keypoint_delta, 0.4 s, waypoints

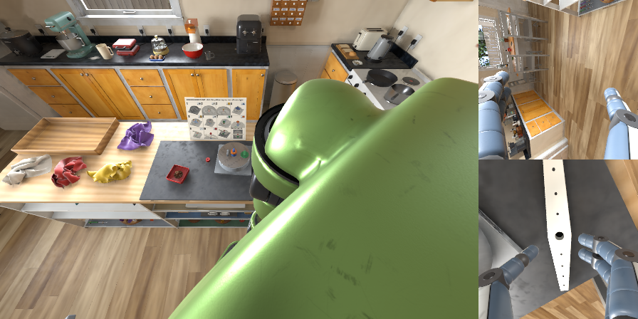R 159 846 482, 2 100 -1, 82 -2 -57, 55, tips 0 -36 145, 12 36 146, -12 36 146. L -545 656 -178, -82 57 9, 57 82 -6, 126, tips 0 75 145, 12 -74 147, -12 -74 147. Base. Head -54 56. Camera 922, 0 83 56, 100 0 0

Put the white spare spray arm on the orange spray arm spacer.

R501513498499501505505500498t500500500i500500500m500500500 L500500500500500500500500500 B500500500
